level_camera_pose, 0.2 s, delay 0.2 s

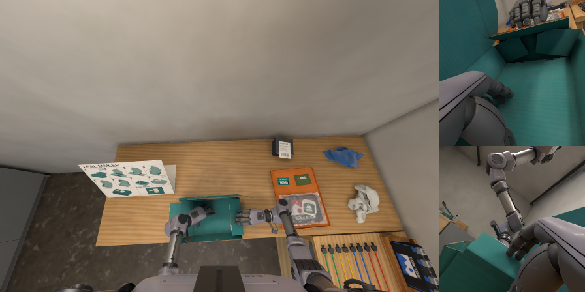R 114 906 -91, -79 60 -7, -60 -80 -2, 59, tips 14 6 125, 23 78 125, 5 82 125, -13 77 122, -34 77 110. L -83 976 -88, 25 95 -18, -77 8 -64, 96, tips 15 13 123, 26 -105 124, 5 -106 125, -16 -106 122, -40 -102 103. Base. Head 0 69. Camera 1793, 0 93 36, 100 0 0
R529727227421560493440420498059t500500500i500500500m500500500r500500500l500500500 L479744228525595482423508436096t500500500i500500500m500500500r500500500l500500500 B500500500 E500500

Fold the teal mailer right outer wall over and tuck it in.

R528730227439579491421439498052t500504500i500497500m500496500r500499500l501497500 L479747227527595482423510437089t492488502r501507502
